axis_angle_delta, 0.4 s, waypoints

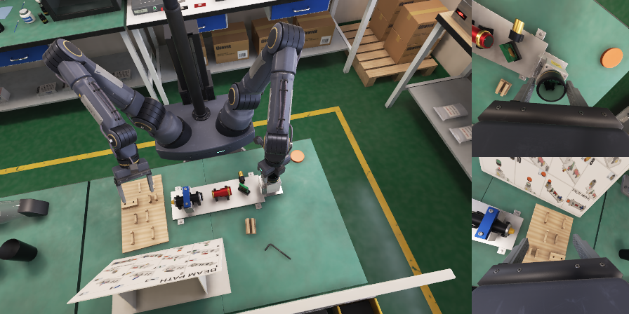R 392 -260 174, 54 -10 -84, 37 -87 34, 90. L 398 238 121, 0 0 -100, -39 92 0, 63. Base. Camera 820 74 1049, -50 4 -87, 18 98 -6

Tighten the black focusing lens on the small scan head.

right position: 0.0 0.0 0.0
left position: 0.0 0.0 0.0; rotation: 0.00 0.00 1.00 45.5
base: 0.0 0.0 0.0
